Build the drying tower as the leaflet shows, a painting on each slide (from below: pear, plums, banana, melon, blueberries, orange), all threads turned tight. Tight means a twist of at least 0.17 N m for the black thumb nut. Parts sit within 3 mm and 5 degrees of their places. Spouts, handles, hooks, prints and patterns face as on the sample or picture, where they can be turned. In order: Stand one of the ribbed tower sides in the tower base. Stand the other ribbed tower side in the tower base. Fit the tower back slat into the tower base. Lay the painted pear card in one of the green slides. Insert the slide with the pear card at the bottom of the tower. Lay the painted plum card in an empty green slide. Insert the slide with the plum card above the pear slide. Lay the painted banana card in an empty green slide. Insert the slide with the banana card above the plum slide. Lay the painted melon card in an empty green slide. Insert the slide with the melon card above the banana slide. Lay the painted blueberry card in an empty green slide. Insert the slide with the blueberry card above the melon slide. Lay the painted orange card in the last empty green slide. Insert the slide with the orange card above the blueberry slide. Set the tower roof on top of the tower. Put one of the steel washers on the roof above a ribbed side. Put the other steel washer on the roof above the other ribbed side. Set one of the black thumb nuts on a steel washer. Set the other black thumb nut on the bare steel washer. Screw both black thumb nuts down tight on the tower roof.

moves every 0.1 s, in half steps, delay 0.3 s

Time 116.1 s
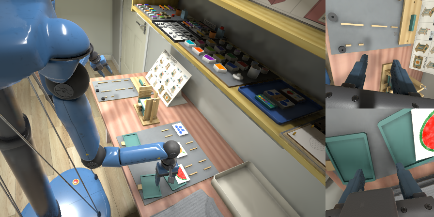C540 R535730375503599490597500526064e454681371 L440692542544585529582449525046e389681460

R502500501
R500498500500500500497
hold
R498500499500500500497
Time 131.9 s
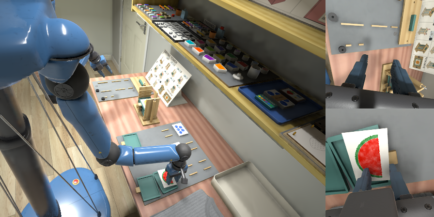C540 R552737384499600497590503543035e474677374 L440692542544585529582449525046e389681460

R500500500500500500497
hold
R500500500500500500497
hold
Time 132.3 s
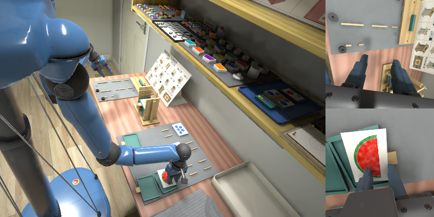C540 R552737384499600497590503543029e474677374 L440692542544585529582449525046e389681460

R500500500500500500497
hold
R500498500500500500497
hold
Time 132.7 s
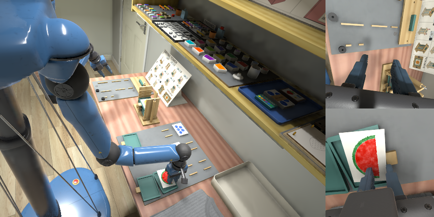C540 R552737384499600497590503543023e474677374 L440692542544585529582449525046e389681460

R500500500500500500497
hold
R500500500500500500497
hold
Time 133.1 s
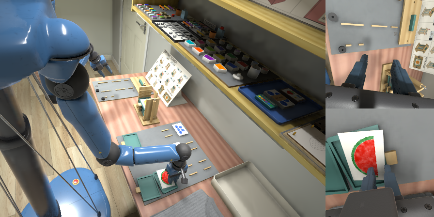C540 R552737384499600497590503543017e474677374 L440692542544585529582449525046e389681460

R500498500500500500497
hold
R500500500500500500497
hold
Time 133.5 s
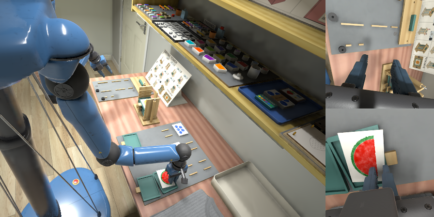C540 R552737384499600497590503543011e474677374 L440692542544585529582449525046e389681460

R498500499500500500497
hold
hold
hold
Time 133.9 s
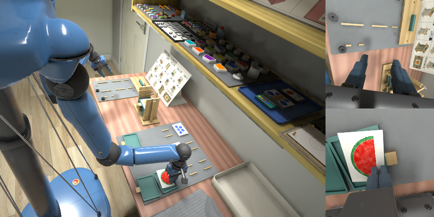C540 R552737384499600497590503543000e474677374 L440692542544585529582449525046e389681460

hold
R497500501503514497500
R493500501506526496500
R493502501505518498500
R499502502
